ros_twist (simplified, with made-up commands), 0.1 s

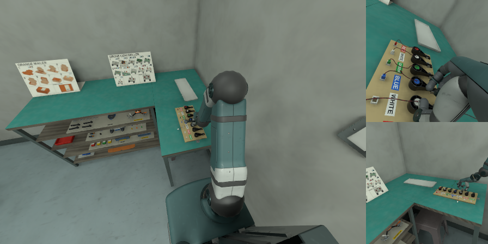R 579 -69 52, 21 15 -97, 90 -41 13, 10, tips 17 29 107, 18 64 108, 7 44 74. Base. Head -14 49. Camera 15 154 746, 64 -16 -75, -25 -97 0

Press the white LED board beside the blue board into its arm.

twist: {linear: {x: -0.010, y: 0.002, z: 0.019}, angular: {x: -0.49, y: -0.34, z: 0.35}}
gripper: {position: 0.010}
thumb: {thumb_x: 0.000, thumb_y: 0.000, thumb_z: 0.000}
index: {index_x: 0.000, index_y: 0.000, index_z: 0.000}
middle: {middle_x: 0.000, middle_y: 0.000, middle_z: 0.000}
cmd_vel: {linear: {x: 0.000, y: 0.000}, angular: {z: 0.00}}
head: {pan: 0.00, tilt: 0.00}
